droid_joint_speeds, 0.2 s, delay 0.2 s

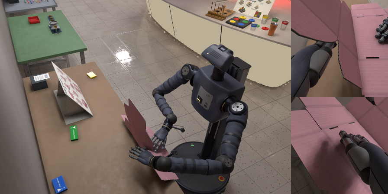R joints 28 32 -73 122 -21 -58 56, 451 10 753, 49 16 -86, 71 50 50, 32, tips 55 104 74, 26 143 97, 4 158 95, -17 149 91, -40 123 85. L joints 68 38 -59 71 108 -68 -56, 624 151 886, 6 -23 -97, -22 95 -24, 28, tips 50 -106 74, 27 -144 96, 4 -154 102, -18 -145 97, -39 -120 88. Torso joints 597. Base. Camera 1040 853 2045, -38 -67 -64, -88 48 3

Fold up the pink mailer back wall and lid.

[-0.01, 0.00, 0.00, 0.00, -0.01, 0.01, 0.00, 0.87, 0.000, 0.000, 0.000, 0.000, 0.000, 0.000, 0.002, -0.019, 0.016, 0.003, -0.017, 0.019, -0.001, 0.003, 0.007, 0.06, 0.27, -0.21, 0.62, -0.18, 0.05, 0.46, 0.69, 0.012, 0.003, -0.004, 0.000, 0.000, 0.000, 0.000, 0.000, 0.000, 0.000, 0.000, 0.000, 0.000, 0.000, 0.000, 0.003, 0.000, 0.000, 0.00]
